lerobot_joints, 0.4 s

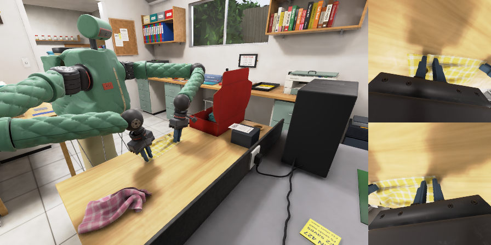R joints 77 72 -91 129 -99 69 -108, 587 -299 17, 9 23 -97, -24 -94 -24, 16. L joints 90 24 -102 109 91 -66 69, 643 -102 18, -8 -22 -97, -24 -94 24, 16. Torso joints 572. Base. Camera 1003 -838 468, -36 85 -39, 92 38 -2
{"right_j1.pos": 77.2, "right_j2.pos": 71.7, "right_j3.pos": -90.6, "right_j4.pos": 129.3, "right_j5.pos": -99.2, "right_j6.pos": 68.8, "right_j7.pos": -107.8, "right_grip.pos": 14, "left_j1.pos": 89.6, "left_j2.pos": 24.2, "left_j3.pos": -102.5, "left_j4.pos": 109.3, "left_j5.pos": 91.3, "left_j6.pos": -65.6, "left_j7.pos": 69.4, "left_grip.pos": 15, "t1.pos": 572.0, "forward.pos": 0.0, "left.pos": 0.0, "turn_left.pos": 0.0}

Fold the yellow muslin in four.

{"right_j1.pos": 77.1, "right_j2.pos": 71.7, "right_j3.pos": -90.7, "right_j4.pos": 129.3, "right_j5.pos": -99.3, "right_j6.pos": 68.6, "right_j7.pos": -107.9, "right_grip.pos": 15, "left_j1.pos": 89.5, "left_j2.pos": 25.6, "left_j3.pos": -102.5, "left_j4.pos": 109.7, "left_j5.pos": 91.3, "left_j6.pos": -65.8, "left_j7.pos": 68.3, "left_grip.pos": 15, "t1.pos": 571.7, "forward.pos": 0.0, "left.pos": 0.0, "turn_left.pos": 0.0}
